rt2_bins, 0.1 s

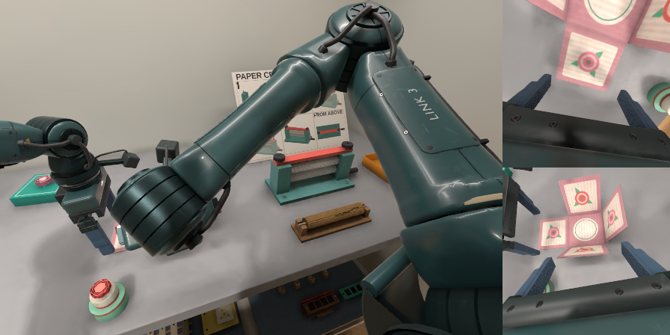R 404 -79 105, 66 -10 -74, -13 -99 3, 110. L 534 33 40, 0 -4 -100, -98 17 -1, 110. Base. Camera 104 -48 397, 71 -45 -55, -54 -84 0

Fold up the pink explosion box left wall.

0 128 128 128 128 128 128 0 128 128 128 128 128 128 0 128 128 128
